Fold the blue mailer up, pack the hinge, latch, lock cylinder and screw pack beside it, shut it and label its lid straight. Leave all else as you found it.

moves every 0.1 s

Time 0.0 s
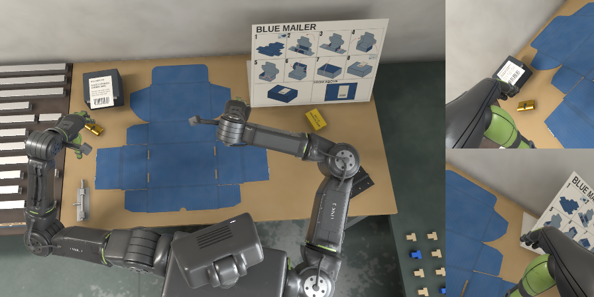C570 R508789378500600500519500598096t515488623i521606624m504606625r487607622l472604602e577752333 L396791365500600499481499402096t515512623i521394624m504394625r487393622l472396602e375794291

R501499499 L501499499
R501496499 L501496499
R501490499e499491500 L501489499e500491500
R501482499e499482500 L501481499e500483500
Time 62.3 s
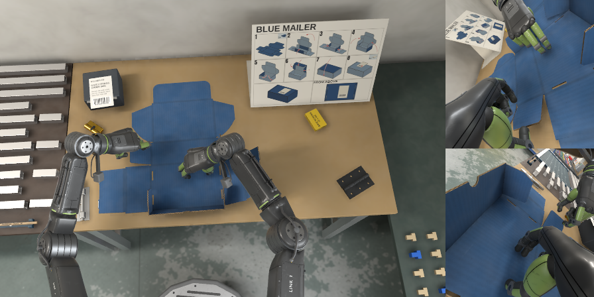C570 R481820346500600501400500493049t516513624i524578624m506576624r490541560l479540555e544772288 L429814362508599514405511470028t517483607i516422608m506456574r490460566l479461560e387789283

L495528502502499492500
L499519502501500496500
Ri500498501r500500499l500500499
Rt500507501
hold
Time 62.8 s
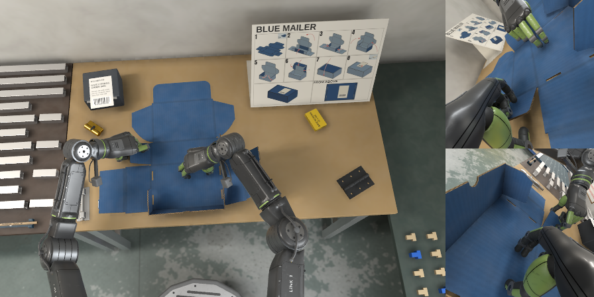C570 R481820346500600500400500493048t516513624i524577625m506576625r490541560l478540554e544772288 L429821362513598515406517469029t516483607i516422608m506456574r490460566l479461560e387793280

hold
Rt499506500
Rt499505500i500499500m500501500r500500501l500500501
Rt499504500
Ri499500500r500500502l501500502
Rr500500502
Rt500505500
Rt500507500i500499500m500499500
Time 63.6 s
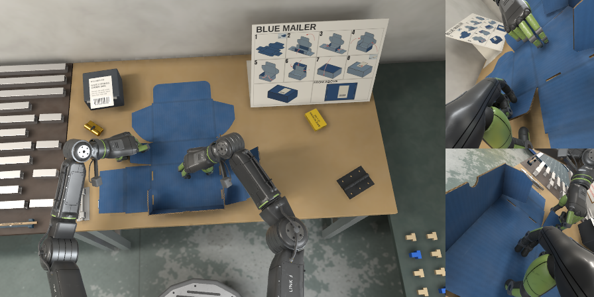C570 R481820346500600500400500493049t515513624i524577625m506577625r490541562l479540556e544772288 L429821362513598515406517469029t516483607i516422608m506456574r490460566l479461560e387793280

Rr500500499l500500499 L506499501
Rt500508500r500500498 L514496502
Rl500500498 L519495503
Rt500507500r500500498 L518496503
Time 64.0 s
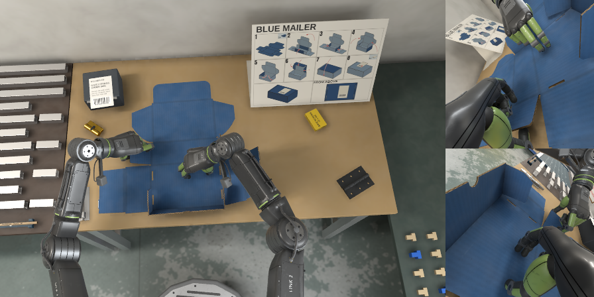C570 R481820346500600500400501493049t516513624i524577625m506576625r490541561l479540555e544772288 L434819362513598515406517469029t516483607i516422608m506456574r490460566l479461560e389793281

L517492502
L518485502
L521482503
L526483503
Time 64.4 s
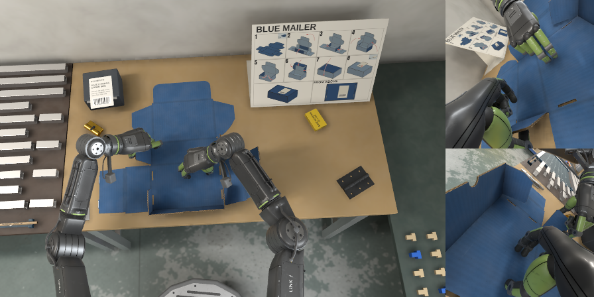C570 R481820346500600500400501493049t516513624i524577625m506576625r490541559l478540554e544772288 L441814363513598515406517469029t516484607i516422608m506456574r490460566l479461560e392792284

Rr500500501 L530488503
Rl500500501 L531495503
Rt500506500 L531504503
L529511503
